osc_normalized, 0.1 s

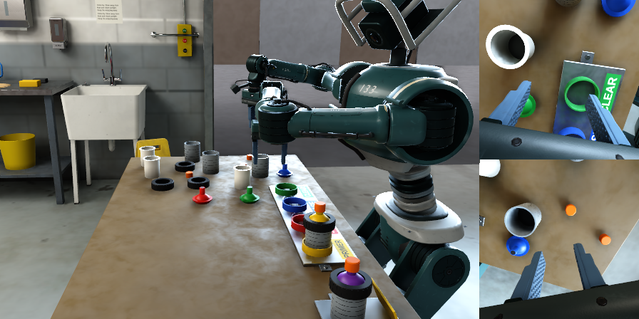R 327 -410 160, -1 0 -100, 58 -82 -1, 39. L 314 -181 104, -1 -10 -100, -100 7 0, 73. Base. Camera 509 1076 490, -8 -95 -29, -100 8 1

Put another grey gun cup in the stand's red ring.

[0.000, 0.000, 0.000, 0.000, 0.000, 0.000, 0.29, 0.000, 0.000, 0.000, 0.000, 0.000, 0.000, -0.33, 0.000, -0.102, 0.000]
